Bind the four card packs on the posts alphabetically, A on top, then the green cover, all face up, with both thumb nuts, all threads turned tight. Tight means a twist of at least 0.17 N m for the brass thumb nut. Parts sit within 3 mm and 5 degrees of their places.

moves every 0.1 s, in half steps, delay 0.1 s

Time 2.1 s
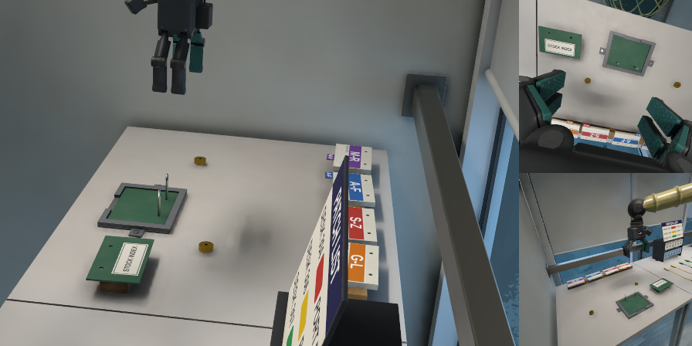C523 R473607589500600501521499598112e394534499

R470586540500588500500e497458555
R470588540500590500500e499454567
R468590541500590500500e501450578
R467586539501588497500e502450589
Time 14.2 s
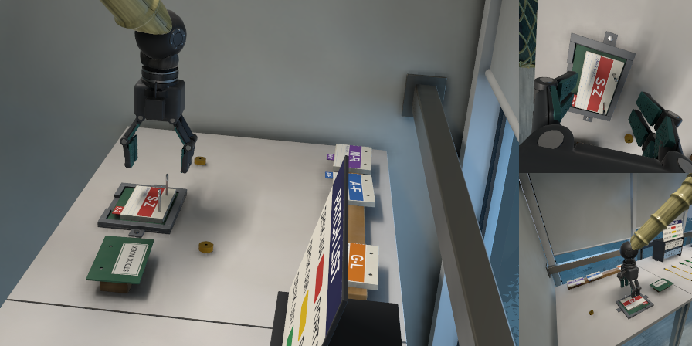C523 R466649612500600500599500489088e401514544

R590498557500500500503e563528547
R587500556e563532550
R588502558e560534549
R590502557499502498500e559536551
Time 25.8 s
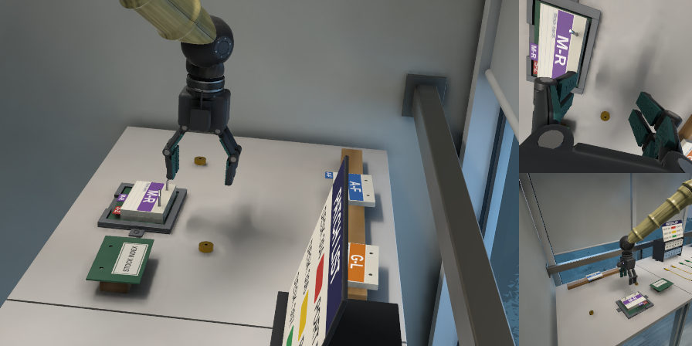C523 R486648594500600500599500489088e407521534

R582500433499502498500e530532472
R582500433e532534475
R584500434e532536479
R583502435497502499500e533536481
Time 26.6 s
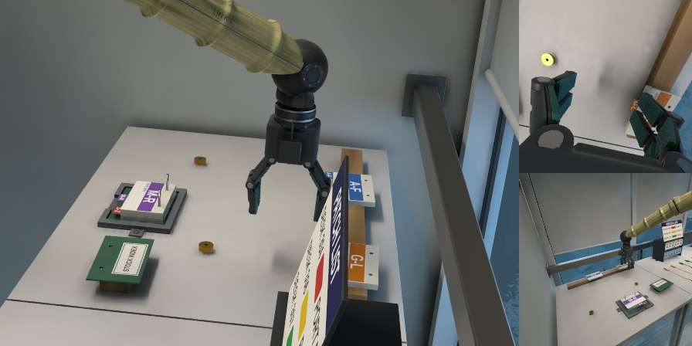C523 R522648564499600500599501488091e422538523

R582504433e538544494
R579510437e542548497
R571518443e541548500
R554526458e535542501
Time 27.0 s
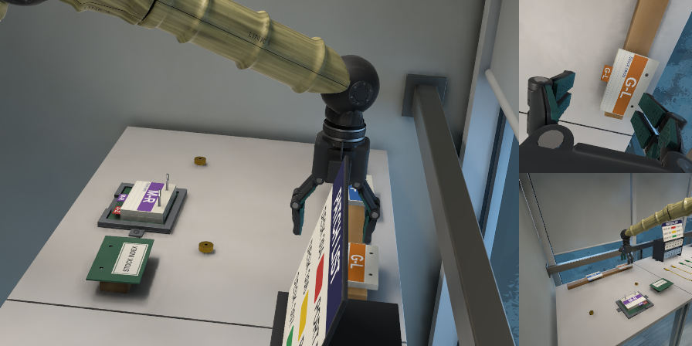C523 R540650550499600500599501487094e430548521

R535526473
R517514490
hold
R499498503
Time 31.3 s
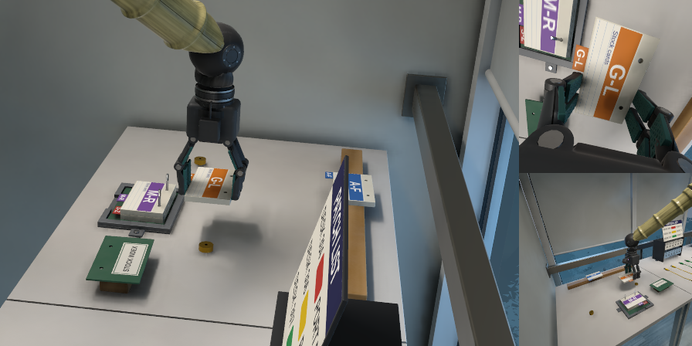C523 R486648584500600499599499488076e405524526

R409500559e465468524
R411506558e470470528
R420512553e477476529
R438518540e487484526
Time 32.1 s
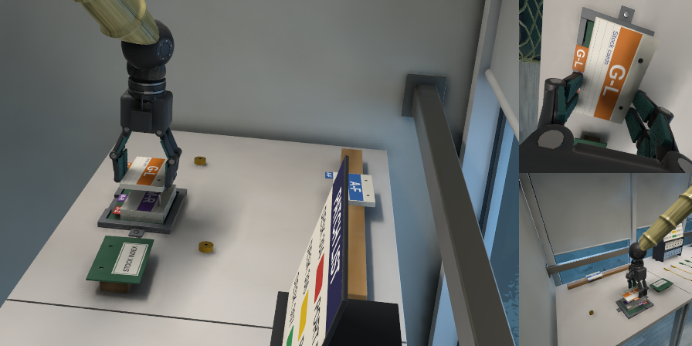C523 R459652601500600499599500489076e397514537

hold
hold
R500504500
R500506500
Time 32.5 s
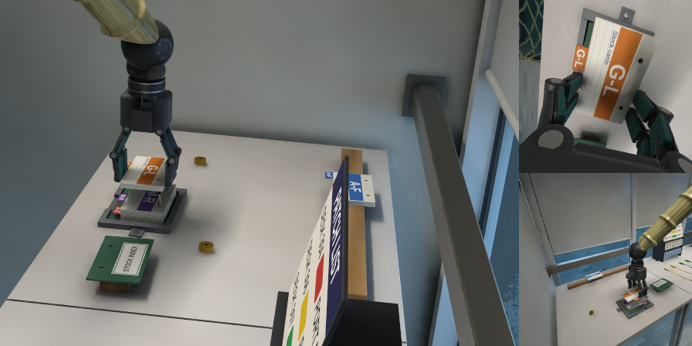C523 R459652601500600499599500490076e396514537

R501508502
R501508502
R500508500
R500506500
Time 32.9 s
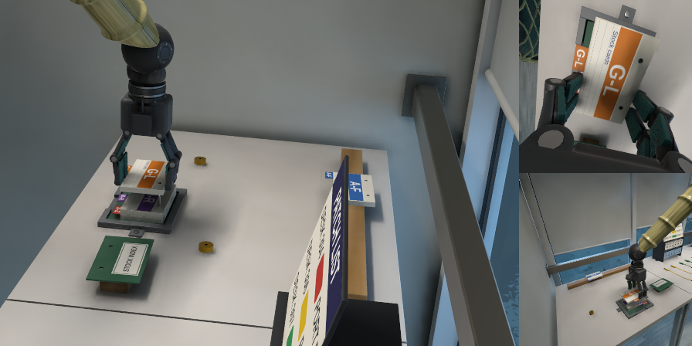C523 R459654601500600499599500490076e398514538

R500508500502500499500
R500508500
R500508500
R498510501
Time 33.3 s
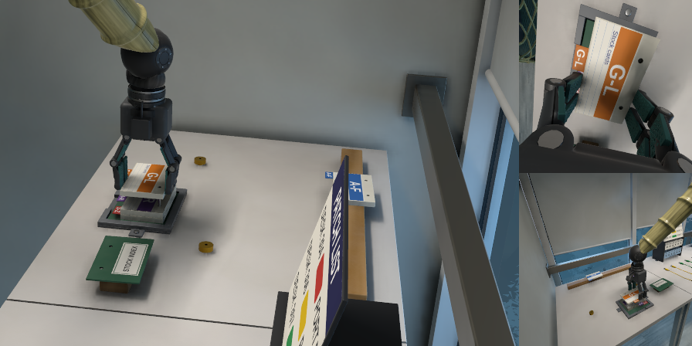C523 R459656601500600500599500490076e399515539

R498510501
R500510500
R500510500e512506500
R500512500e512506500
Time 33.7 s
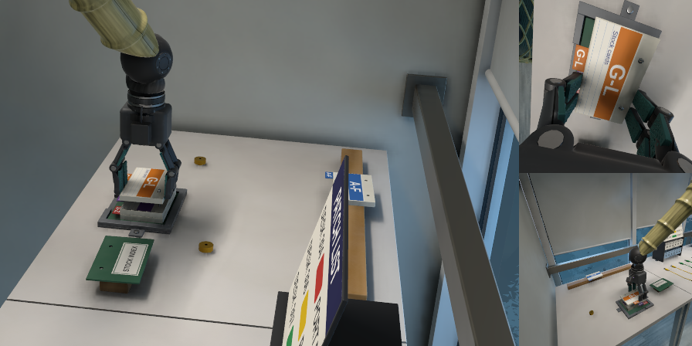C523 R459658601500600500599500490076e400515540

R500512500e509504504
R498510501e507504505
R498510501
R500510500
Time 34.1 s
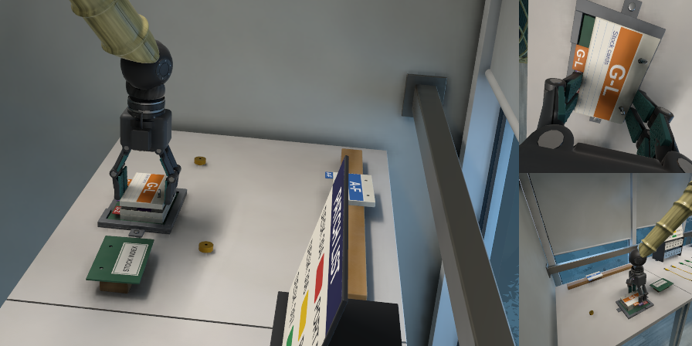C523 R459661601500600500599500490076e402516541

R501508502
R501506502500500500512
hold
hold
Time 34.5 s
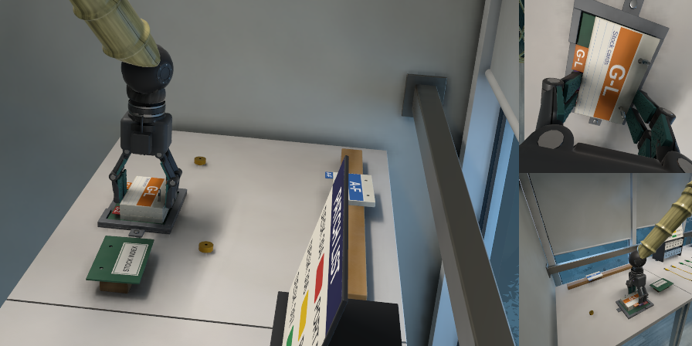C523 R459663601500600500599500490086e404516542

hold
hold
hold
R498476501
R503452501e470492476
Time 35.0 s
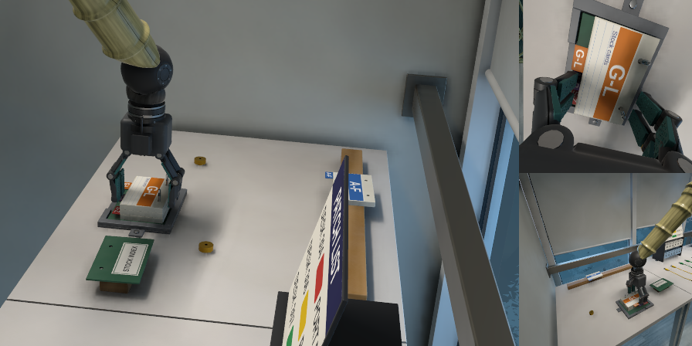C523 R459663601500600500599500490088e404516542

R519434505e473494472
R543436510e490500483
R571460520e523512503
R590486525498498501503e555526519
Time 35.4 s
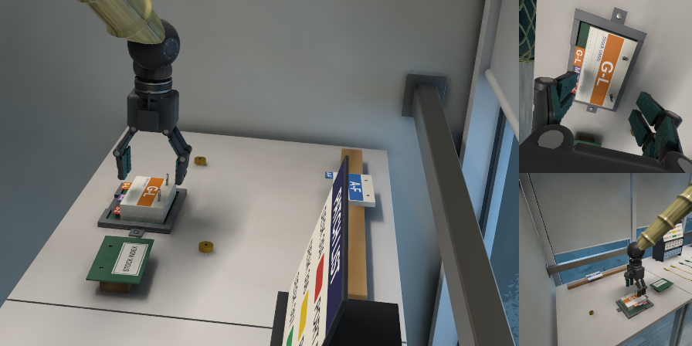C523 R464650602501600500599499490088e398515537

R602500525498498501503e568532526
R603502527e567532529
R600500526e563534531
R601500528e562536532
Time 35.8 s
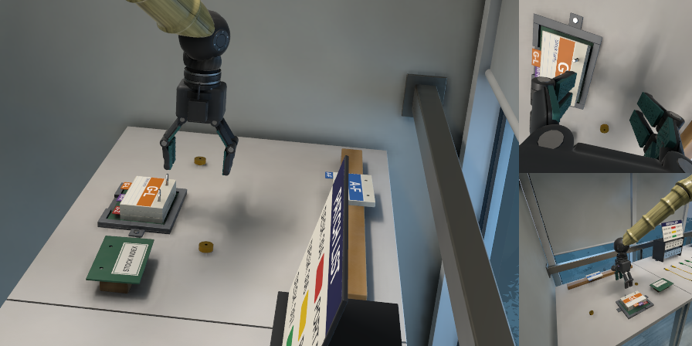C523 R484648607499600499600501491091e412521542

R601502528501498497500e560538533
R600502526e558540534
R599500524e559542535
R601500528499498498503e558546538
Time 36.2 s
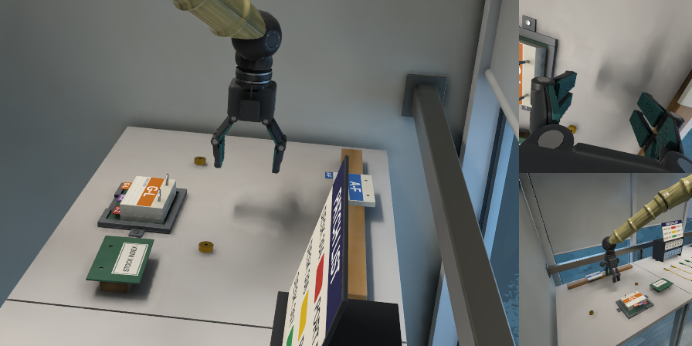C523 R506648613500600500600500492091e425530549

R601502528499498498503e557550539
R601502528e556554542
R600502526
R598504527
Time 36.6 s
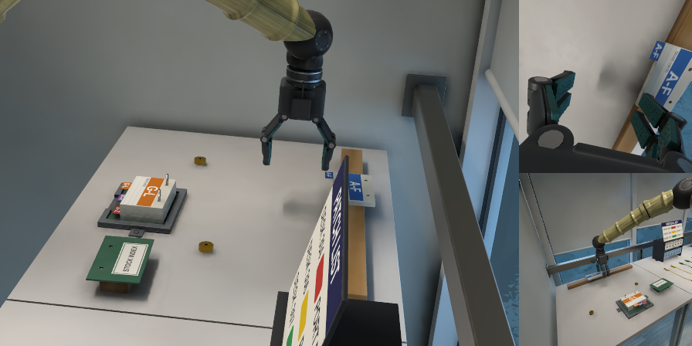C523 R529648618499600499600501493094e438541557

R594512525501498497500
R586520522e551568540
R565526518e541560532
R543526510e527540524
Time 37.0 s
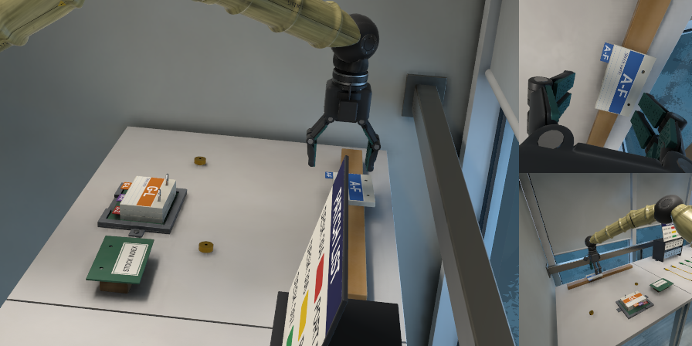C523 R549651624499600500600501494094e450555568

R520514507e514520513
R505504502
hold
R497500499500500500500
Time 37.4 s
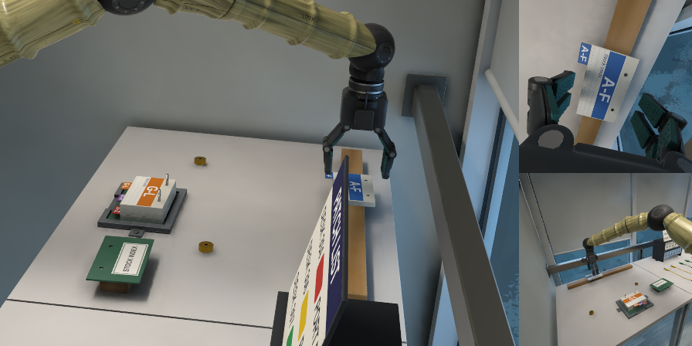C523 R555654625500600500600500493094e454561571

hold
R501502502500500500497
R499518503
R498534504500500500497
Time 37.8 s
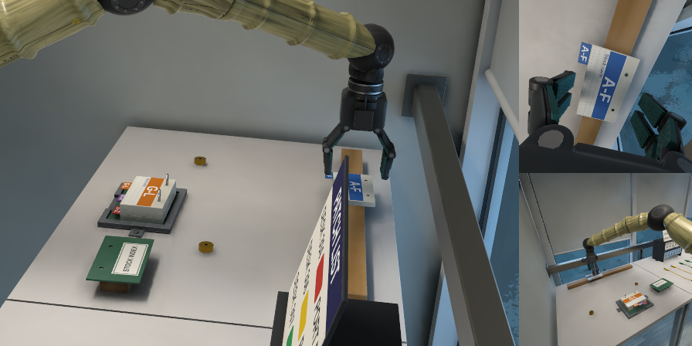C523 R555655625500600500600500493091e454561571

R499538503
R500532500
R500516500
hold
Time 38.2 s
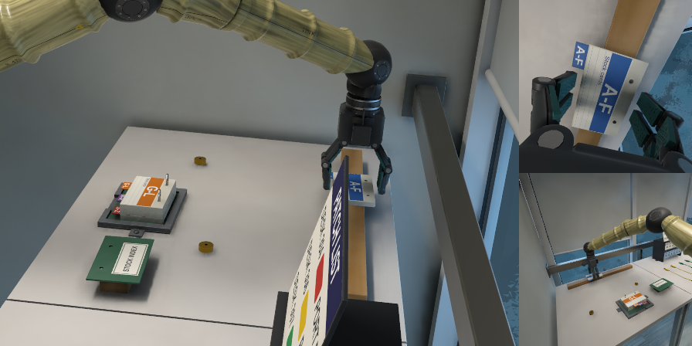C523 R555662626500600500600500493090e455564572

R498498501
R498500501500500500479
hold
hold
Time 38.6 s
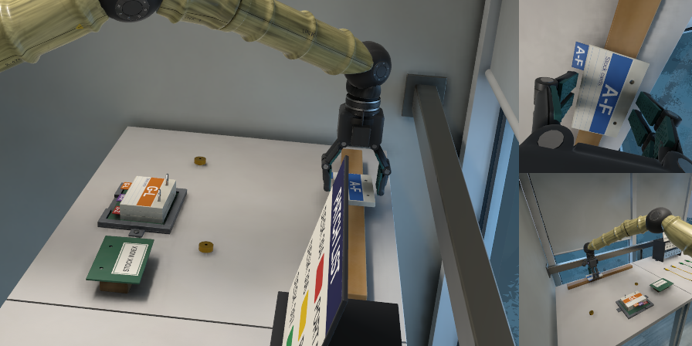C523 R555662626500600500600500493079e455564572

hold
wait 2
R500476500
R497452499e489480493
R482432496e478462485
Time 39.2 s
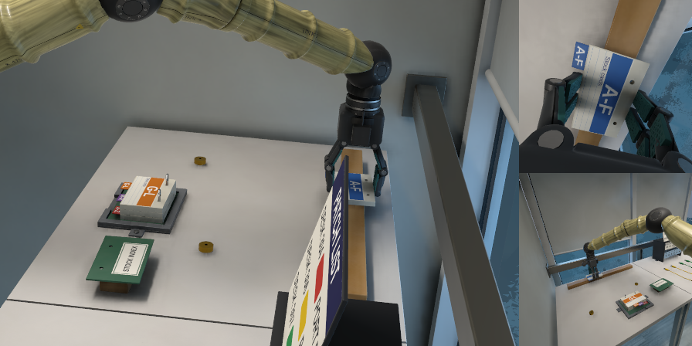C523 R555661626500600500600500493075e455563572

R461430492e467446478
R434452489e455434466
R410480484e450432457
R401496480501502502500e447436454
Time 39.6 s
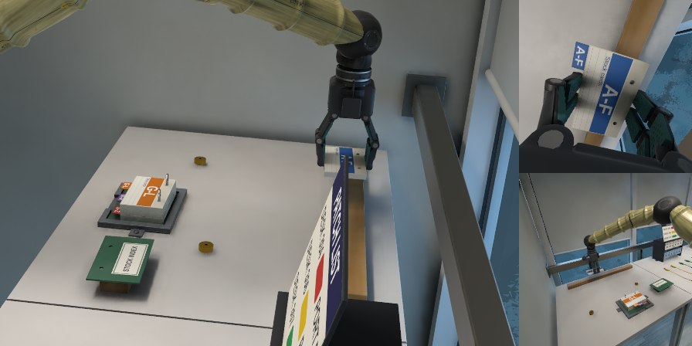C523 R546648624501600500600499493075e448552567

R400500481e447442459
R400500481499502503500e446444462
R398498482e447448463
R400498481e445452464
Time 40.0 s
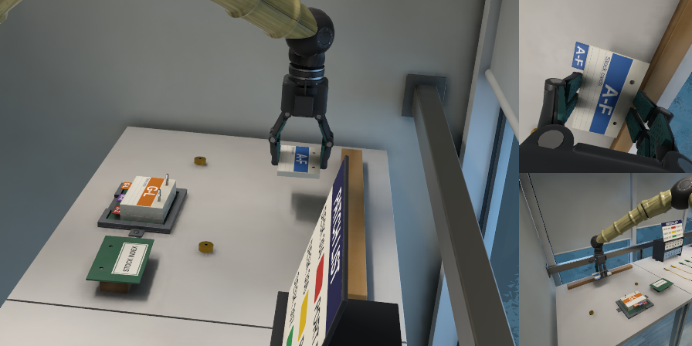C523 R525648620501600500600499492075e436538558

R399500479501502502500e445454467
R399500479e444456470
R400500481e443460473
R400500481e444464474
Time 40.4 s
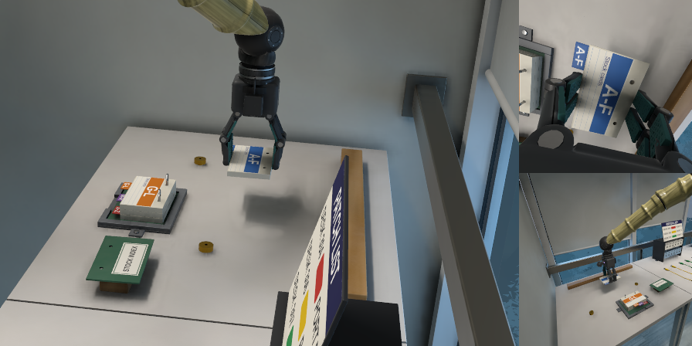C523 R503648616501600500600499491075e423527550

R400500481498502501500e442464475
R400500481e442466478
R401500483499502503500e442470478
R405506483e447474480
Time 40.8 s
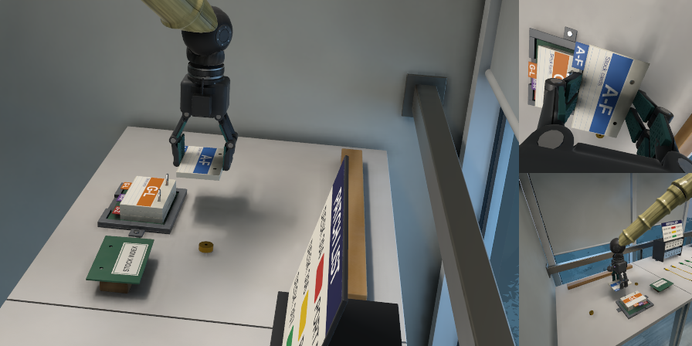C523 R481648612501600500600499490075e410519545

R412514483e455478486
R436518488e471484493
R457520492e486492499
R479514496e497498499
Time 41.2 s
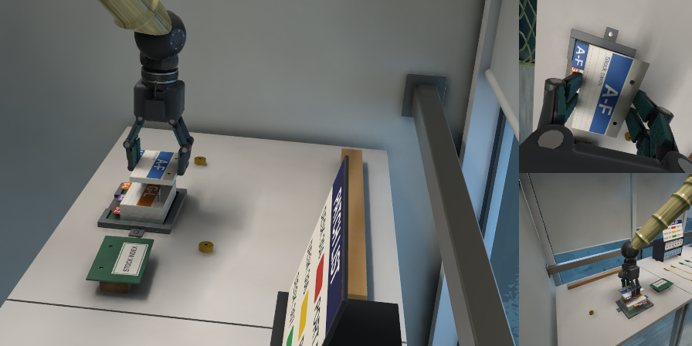C523 R462650608500600500599499490075e400514542

hold
hold
hold
R501502502
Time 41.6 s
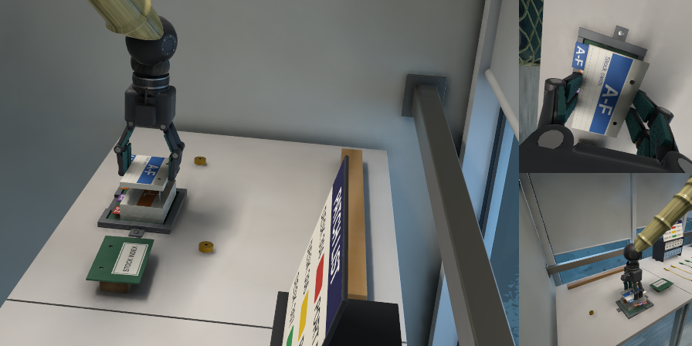C523 R460652608500600500599500490075e399514542

R499506503
R499510503
R500510500
R500508500
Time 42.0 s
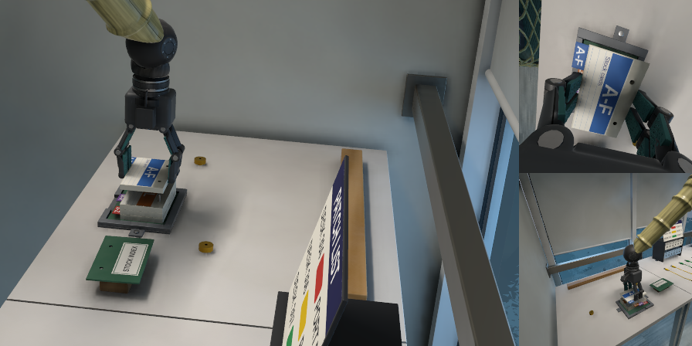C523 R460654608500600500599500490075e400514543

R500506500
R500506500
R500508500
R498508501
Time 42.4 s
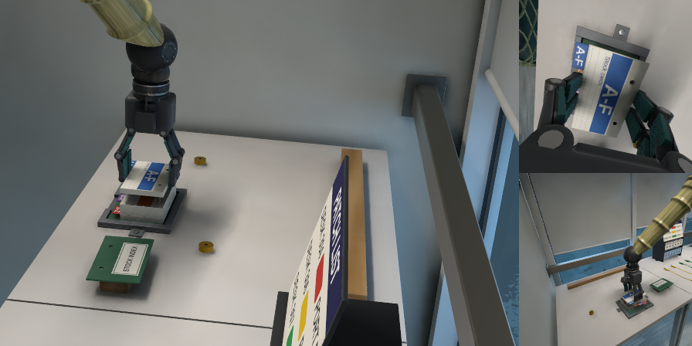C523 R460656608500600500599500490075e401514544

R499510503
R500510500
R500510500
R500510500
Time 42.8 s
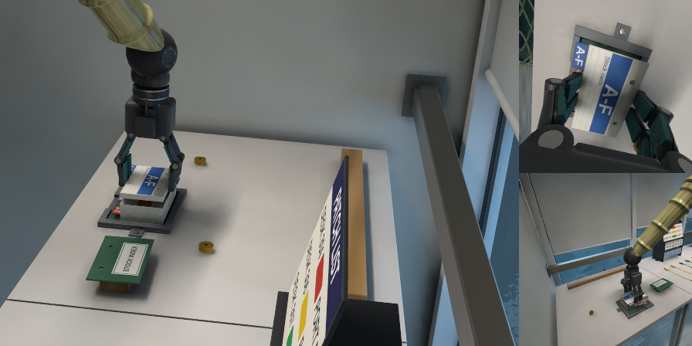C523 R460658608500600500599500490075e403515546

R500510500e507504501
R500510500e507504501
R500508500e505502502
R498506501500500500512e504500502
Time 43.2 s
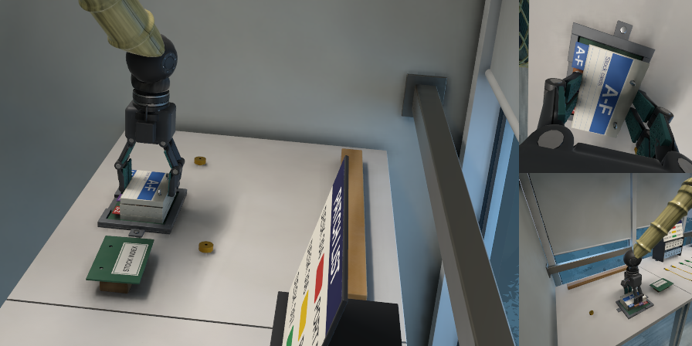C523 R460660608500600500599500490075e404515546

Re501500502
hold
hold
hold
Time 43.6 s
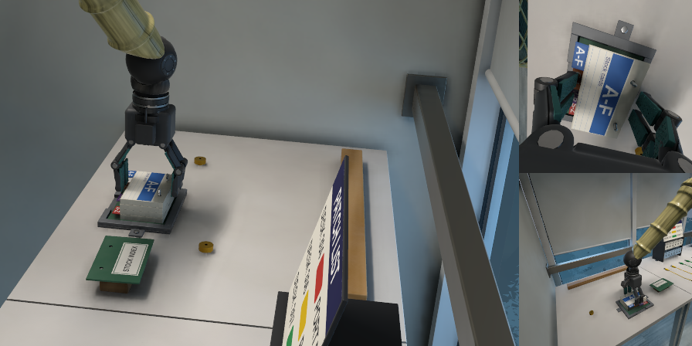C523 R460661608500600500599500490088e405516547

hold
R500476500
R501452497500496500500e472492470
R497442483500470500500e470504432
R498448464500440500503e478522400
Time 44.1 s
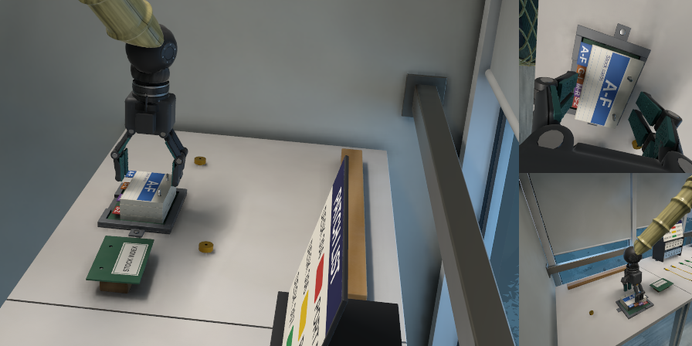C523 R460654607500600500600500494088e402515544

R499470450500420500500e489540384
R497490446501410502500e500556383
R497500446499406503500e503564388
R497502446498406501500e500566394
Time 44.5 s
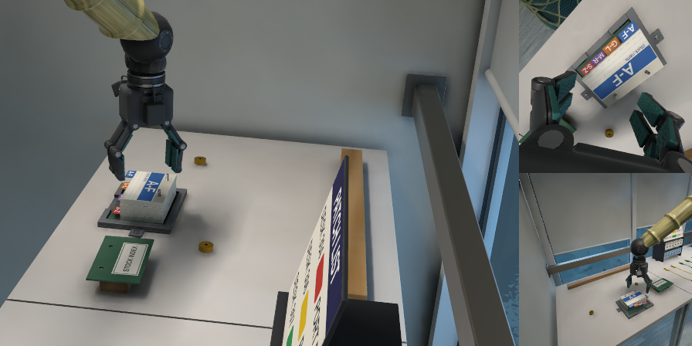C523 R459648597500600500584500553091e398523520

R496502445498406501500e495566402
R496500445498404501503e491568406
R496500445498404501500e487568413
R496500445498406501500e484568419
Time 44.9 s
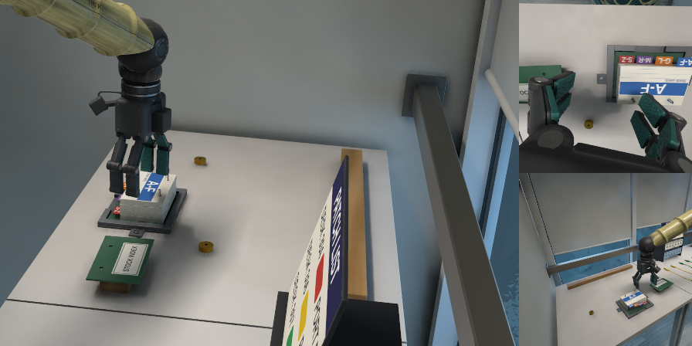C523 R458648584500600500527500596094e397538497

R496502445498406501500e479568427
R497500446499404503500e476566433
R496500445499404503500e475566436
R496500445498404501503e473566440
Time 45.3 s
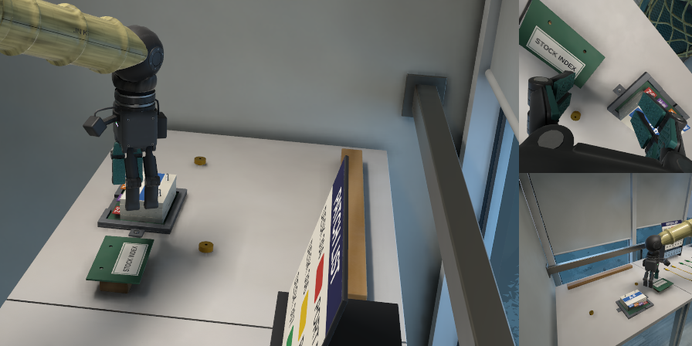C523 R458648572500600500457500590094e392553480

R496504445498408501500e471564445
R495508443498410501504e469564449
R496516436500412500500e462568450
R495526431498418501500e460572449
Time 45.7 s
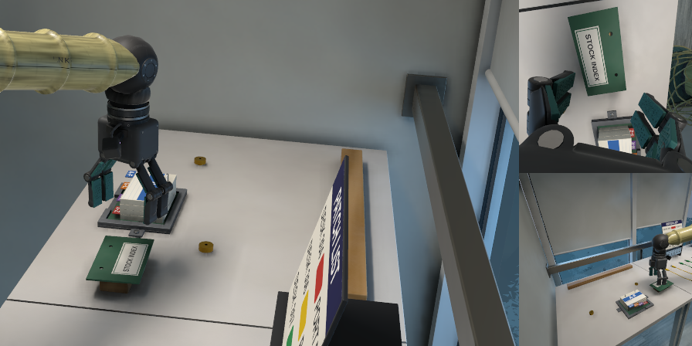C523 R457650559500600500409500541097e385568467

R497532442498442501500
R498532460498470501500
R498520480498488501500
hold
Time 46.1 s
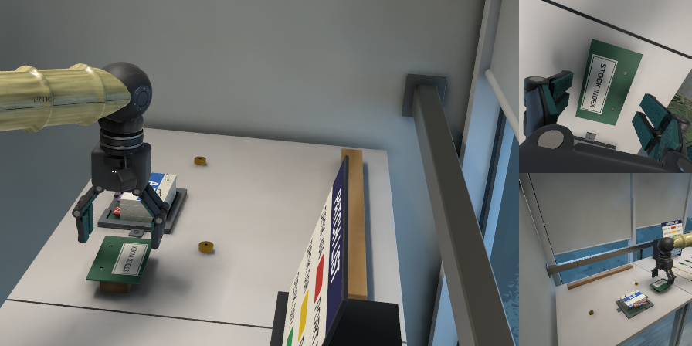C523 R456656547500600500400500505098e378582458

hold
hold
hold
R501514502500500500497
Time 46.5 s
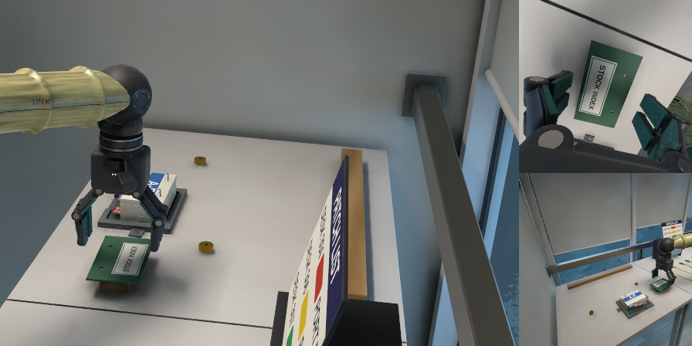C523 R456656547500600500400500505098e378582458

R503530501
R502534499
R500528500
R498516501
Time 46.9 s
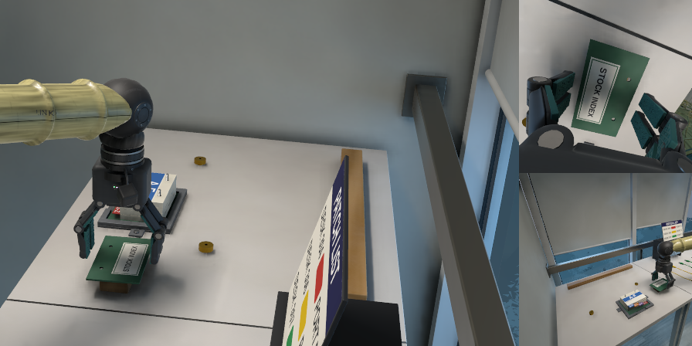C523 R457662547500600500400500505095e379583458

hold
hold
R499498503500500500478
hold
hold
